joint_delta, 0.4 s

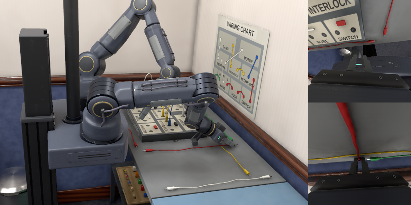R joints 11 77 27 93 -153 57 -57, 640 -77 15, 82 -3 -56, 4 100 0, 11. L joints -24 46 10 113 -14 61 35, 260 35 123, -46 13 -88, -27 -96 0, 19. Torso joints 534. Base. Camera -102 -1333 750, 27 89 -37, 96 -27 6

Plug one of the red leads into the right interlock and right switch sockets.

R496477503508536481481490 L499505502492509507504500 B500500500
